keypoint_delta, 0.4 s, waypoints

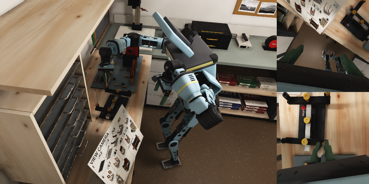R -208 995 1203, 1 93 -38, -100 0 -3, 12. L 146 822 862, -25 97 -5, -20 0 98, 110. Base. Camera 1175, 2 68 73, 100 -3 0

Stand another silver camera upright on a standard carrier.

R499496500519499501486500500 L500500500
